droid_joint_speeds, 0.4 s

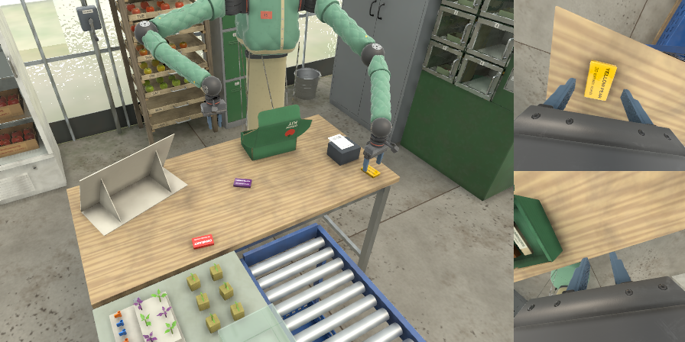R joints 81 58 -96 100 82 -77 28, 771 -378 161, 0 0 -100, 27 -96 0, 37. L joints 71 27 -84 44 -100 76 -134, 1025 342 46, 0 0 -100, 48 -88 0, 83. Torso joints 801. Base. Camera 2336 -359 1135, -77 9 -63, 12 99 0

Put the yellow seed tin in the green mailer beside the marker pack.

[0.00, 0.00, 0.00, 0.01, 0.00, 0.00, 0.00, 0.66, -0.05, -0.07, 0.00, -0.14, 0.00, -0.07, -0.07, 0.24, 0.000, 0.000, 0.000, 0.000]
